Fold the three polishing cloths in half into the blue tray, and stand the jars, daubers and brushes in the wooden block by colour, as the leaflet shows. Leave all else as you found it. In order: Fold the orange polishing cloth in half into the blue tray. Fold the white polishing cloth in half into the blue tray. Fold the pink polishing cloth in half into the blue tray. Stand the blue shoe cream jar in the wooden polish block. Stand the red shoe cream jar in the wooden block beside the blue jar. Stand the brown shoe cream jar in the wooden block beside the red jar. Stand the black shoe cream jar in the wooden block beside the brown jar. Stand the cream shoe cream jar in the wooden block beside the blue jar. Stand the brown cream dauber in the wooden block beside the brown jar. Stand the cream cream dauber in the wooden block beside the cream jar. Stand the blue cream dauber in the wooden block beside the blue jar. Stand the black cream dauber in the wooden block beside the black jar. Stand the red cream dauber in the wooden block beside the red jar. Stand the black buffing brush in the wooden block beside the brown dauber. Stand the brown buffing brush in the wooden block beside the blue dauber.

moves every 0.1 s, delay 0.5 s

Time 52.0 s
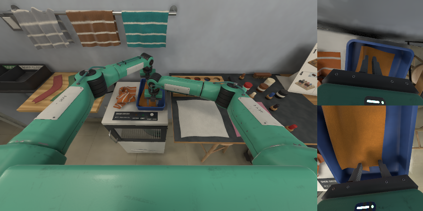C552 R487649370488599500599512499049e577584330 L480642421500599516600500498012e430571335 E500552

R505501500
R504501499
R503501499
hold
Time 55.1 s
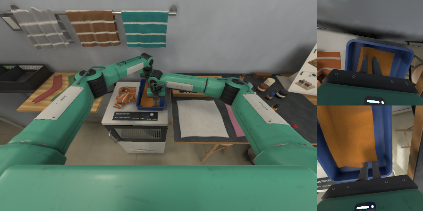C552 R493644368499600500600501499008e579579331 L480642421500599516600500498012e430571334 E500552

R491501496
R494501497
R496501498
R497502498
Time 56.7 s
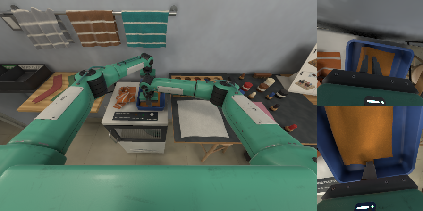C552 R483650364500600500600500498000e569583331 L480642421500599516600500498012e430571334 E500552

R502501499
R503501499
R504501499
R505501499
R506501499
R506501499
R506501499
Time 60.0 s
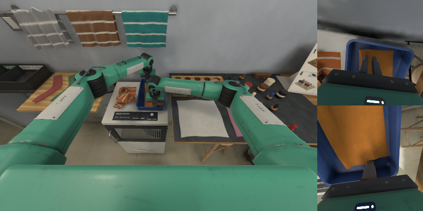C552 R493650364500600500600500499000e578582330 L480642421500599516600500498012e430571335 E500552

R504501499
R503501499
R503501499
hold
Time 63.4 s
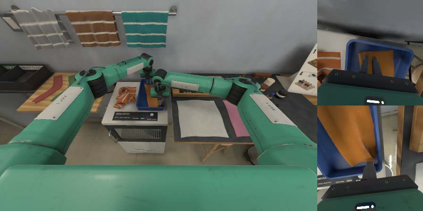C552 R500641366500600500600500499000e585578330 L480642421500599516600500498012e430571334 E500552

hold
R500500499
hold
hold
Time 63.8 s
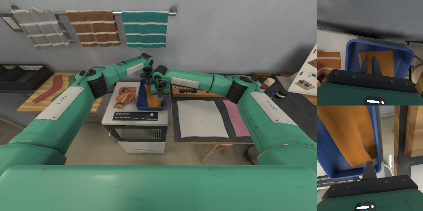C552 R501638369500600499600500499000e585576330 L480642421500599516600500498012e430571334 E500552

hold
R498501497501502501510
R496504495500504502520
R495506493500505502500
R494506492500506502510
R494506492500505502500
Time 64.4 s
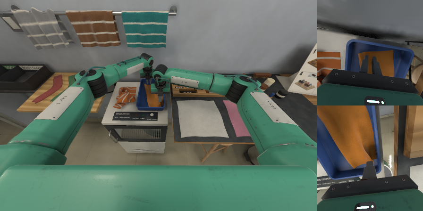C552 R501637370500600500600500498000e584576330 L480642421500599516600500498012e430571334 E500552

R494507493500504502500
R496507495500503501500
R498507497
R500506499
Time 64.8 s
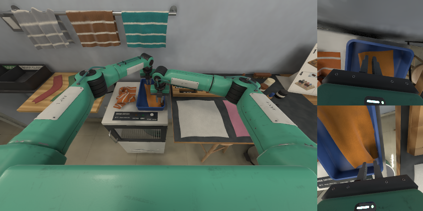C552 R499639369498600500600502495020e585578330 L480642421500599516600500498012e430571334 E500552

R500506499
R500507499
R500507498
R500506498
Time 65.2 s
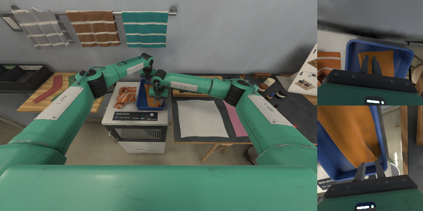C552 R497642366496600500599504487030e584580329 L480642421500599516600500498012e430571334 E500552

R500506499
R500506499
R500505499
R500503499
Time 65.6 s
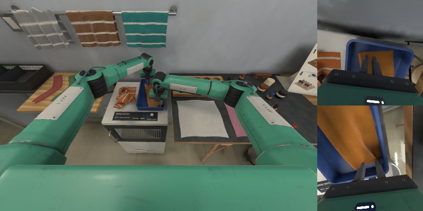C552 R497646366496600500599504487030e584582329 L480642421500599516600500498012e430571334 E500552

R500502499
hold
R500501499
hold
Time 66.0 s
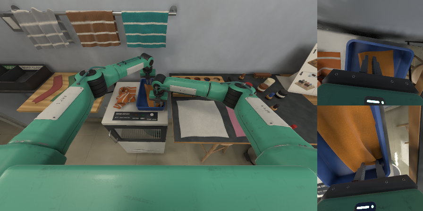C552 R497649366496600500599504487030e584584328 L480642421500599516600500498012e430571334 E500552

hold
R499501499500499500505
R498501499500498500509
R497501499500497500500
R498501499500497500504
R498501498500498500500
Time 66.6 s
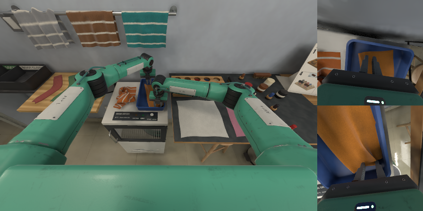C552 R497650366496600500599504487030e584584329 L480642421500599516600500498012e430571335 E500552

R498501498500498500504
R497501499500498500500
R498501499500498500504
R498501498500498500500
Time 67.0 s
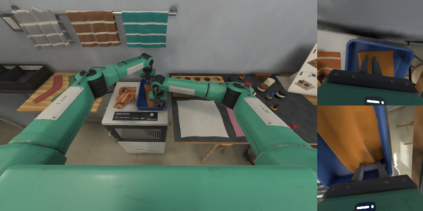C552 R496650366496600500599504490043e583584329 L480642421500599516600500498012e430572335 E500552

R498501498500498500504
R497501499500498500500
R497501499500498500504
R497501498
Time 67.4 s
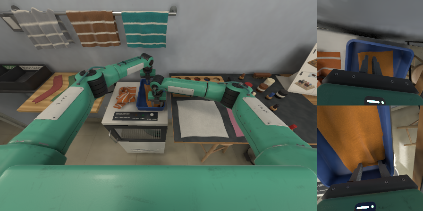C552 R495650366497600500600503493047e581584329 L480642421500599516600500498012e430571335 E500552

R498501498500499500504
R498501498
R498501499500499500500
hold
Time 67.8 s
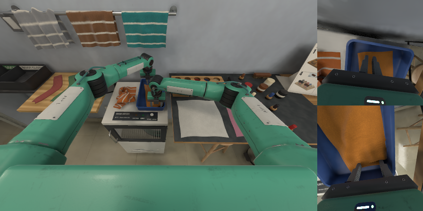C552 R494650366498600500600502496059e580583330 L480642421500599516600500498012e430571335 E500552

hold
hold
R499501499500500501504
R498501499500500501508
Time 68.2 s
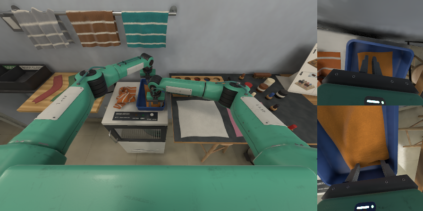C552 R493650365498600500600502497063e579583330 L480642421500599516600500498012e430571335 E500552

R498501499
R498501499500500500504
R498501499
R498501498500499500504
R497501498
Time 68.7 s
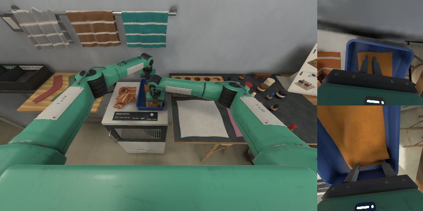C552 R492650365498600500600502498071e579583330 L480642421500599516600500498012e430571335 E500552

hold
R499501499
R499501499
hold
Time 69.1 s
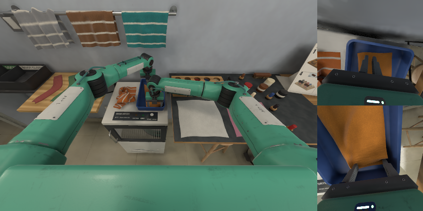C552 R491650365498600500600502498079e578583330 L480642421500599516600500498012e430571335 E500552

hold
R500497499 L501496498501500500500
R500493499500500500500 L501494497502500500504
R500489499 L501492496503500500500
R500486498500500499500 L501491496503500500503
R500484499 L502489495502500500500
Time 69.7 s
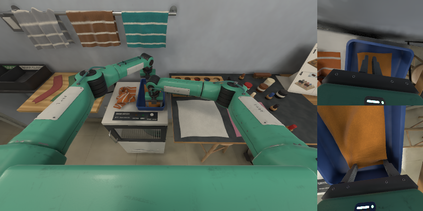C552 R491650365499600500600501499079e577583330 L480642421500599516600500498012e430571335 E500552

R500483499500500499497 L502488495502500500504
R501481499 L504485494
R501479498501500500495 L504482493500500500505
R503475496503500500500 L505478491
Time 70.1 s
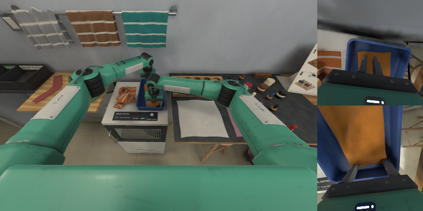C552 R491647365499600500600501499079e577582330 L480640420500598519600500498019e427570334 E500552

R504471494504500500493 L507474488500500500505
R505470493504500500500 L508471487e495484500
R505471493504500500496 L508471488500500500503e497483500
R504476493503500500500 L506476490
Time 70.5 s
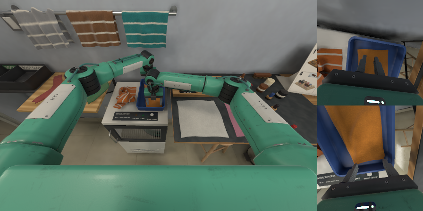C552 R491640365500600500600500499076e577578331 L481635419500598521600500498023e423568334 E500552

R504481495502500500500 L505482492
R502490498 L503490495
R500497499
R500499499 L500499499
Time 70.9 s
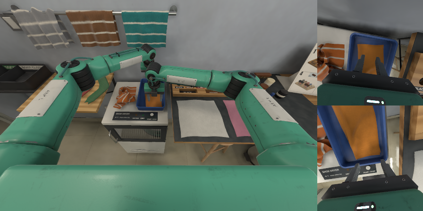C552 R492629363500600505600500499064e581572332 L484625415500598521600500498033e420562335 E500552

hold
R501499498500500500497 L501498498
R507497492 L508497492
R513495485500500500497 L517495486499500500500
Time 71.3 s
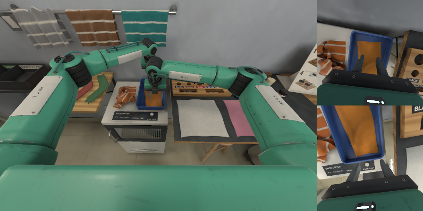C552 R494620361500600509600500498060e583567332 L486616412500598521600500498036e419557335 E500552

R519493480 L524493480498500500500
R522492477499500500495 L528492477497500500500
R524491474 L530492475497500500500
R525490473499500500496 L532491474497500500500e518496503
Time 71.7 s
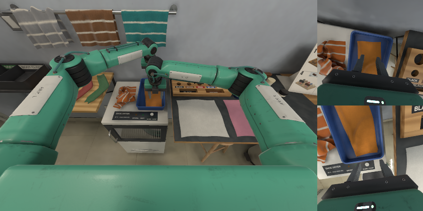C552 R494620361500600508600500498057e584567332 L486616411500598521600500498036e419556335 E500552

R526490472 L533491472497500500500e520495502
R527491471499500499497 L535492472497500500500
R528492471 L535494472497500500500
R528493473498500500500 L533494473497500500500
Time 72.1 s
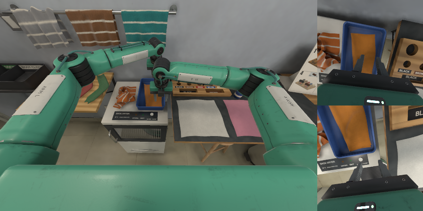C552 R501617354500600508600500499049e592566330 L495614404500598518600500498036e422556335 E500552

R526494476 L531495476497500499500
R524496478499500500497 L530496478497500499500
R524499480 L527499480
R524501481499500499500 L526502482498499500500
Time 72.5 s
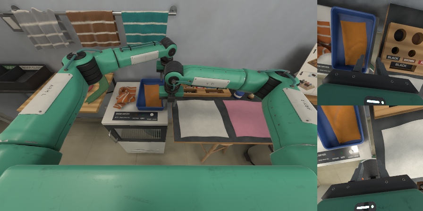C552 R514614340500600507600500499042e604565325 L512611391500599513600500498036e430555336 E500552

R524504482498500499500 L527506482498500500500e525501498
R525507483498500500500 L527508482498500500500e526502497
R526510483 L527510483498500500500e527505496
R526511483499500500497 L527513482498500500500
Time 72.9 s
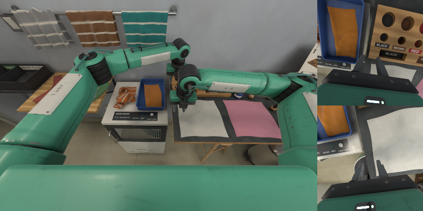C552 R525612330500600506600501499039e616564318 L525610381500600509600500498036e439555336 E500552

R525512484 L526514483498500499500
R524513484498500499500 L524515484
R522513485 L523515486499499500500
R521512487499499500500 L522514486499499500500
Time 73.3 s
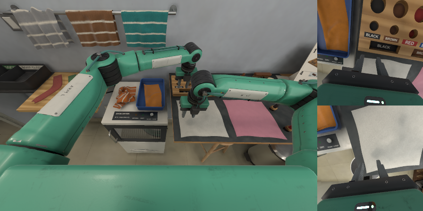C552 R537614323500600504600500499039e627565310 L537612374500600506600500499036e449555335 E500552

R520511488499499500500 L520513487499500500500
R517510489 L516512489499500500500
R513507491 L513509491
R509505493499500500500 L510506493499500499500
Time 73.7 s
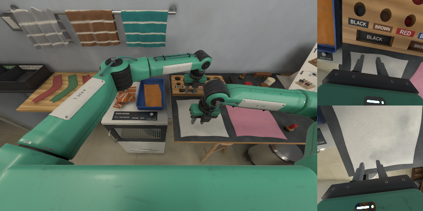C552 R548620316500600502600500499036e637567298 L549619367500600503600500499036e459559333 E500552

R504503496 L505503496
hold
hold
hold
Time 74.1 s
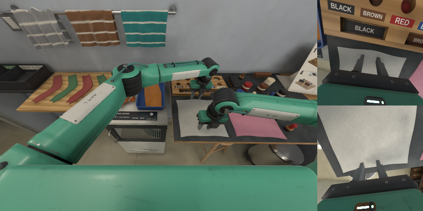C552 R556625312500600501600500500036e644568287 L557625362500600501600500500036e468563330 E500552

hold
hold
hold
hold
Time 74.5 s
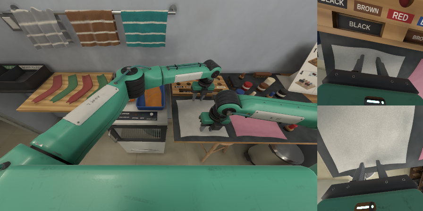C552 R558626311500600500600500500036e647568284 L560626361500600500600500499036e471565329 E500552

R499501499 L499500499
R499502499 L499502499
R499503499 L499503499
R498504499 L499504499
R498505499 L499505499
R499505500 L498505499
R499505499 L498505499e503500499
